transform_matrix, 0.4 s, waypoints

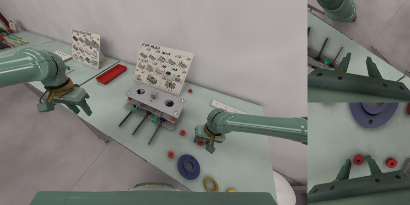R 330 -246 23, 0 0 -100, 23 97 0, 48. L 388 300 204, -1 1 -100, 15 99 0, 46. Base. Head 0 49. Camera 133 0 555, 66 0 -75, 0 -100 0
right matrix: -0.973 0.230 0.002 0.330 0.230 0.973 0.000 -0.246 -0.001 0.001 -1.000 0.023; gripper: 0.048
left matrix: -0.989 0.150 -0.007 0.388 0.150 0.989 0.005 0.300 0.008 0.004 -1.000 0.204; gripper: 0.046
base: 0.000 0.000 0.000
head: 0.003 0.851

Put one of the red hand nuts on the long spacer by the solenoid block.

right matrix: -0.973 0.229 0.004 0.329 0.229 0.973 0.001 -0.246 -0.003 0.002 -1.000 0.016
left matrix: -0.989 0.150 -0.007 0.388 0.150 0.989 0.005 0.301 0.008 0.004 -1.000 0.204
